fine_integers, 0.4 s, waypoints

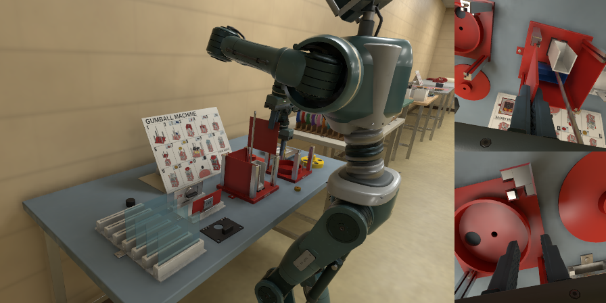R 396 -280 806, 1 0 -100, 100 0 1, 28. L 326 -74 981, 15 0 -99, 1 100 0, 3. Base. Camera -232 909 1255, 58 -74 -33, -77 -63 6
39563,-27997,80588,22200,22122,72,2758,32562,-7398,98130,92,29913,56,269,0,0,0

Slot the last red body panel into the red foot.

39559,-27988,80588,22199,22122,71,2758,32548,-7451,90453,90,29901,41,0,2,1,0
